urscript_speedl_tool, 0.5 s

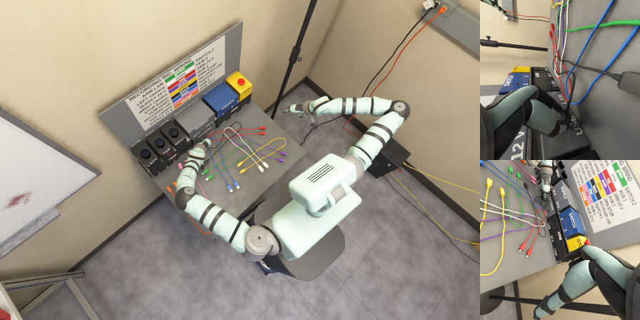R 333 1104 663, 8 97 25, -95 0 30, 61, tips 13 -11 103, 13 89 104, 5 37 63. L -134 1262 563, -39 79 47, -73 5 -68, 4, tips 14 -28 104, 14 -51 105, 5 -38 53. Base. Camera 1304, 5 94 34, 100 -6 0

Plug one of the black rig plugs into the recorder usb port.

speedl(in_tool([0.000, 0.000, 0.000, 0.00, 0.00, 0.00]), a=5) # right
rq_move(63) # right
set_thumb([0.000, 0.000, 0.000]) # right
set_index([0.000, 0.000, 0.000]) # right
set_middle([0.000, 0.000, 0.000]) # right
speedl(in_tool([-0.014, 0.005, 0.013, 0.00, 0.00, 0.00]), a=5) # left
rq_move(255) # left
set_thumb([0.000, 0.000, -0.002]) # left
set_index([0.000, 0.000, 0.000]) # left
set_middle([0.000, 0.000, -0.003]) # left
set_base([0.000, 0.000, 0.000])
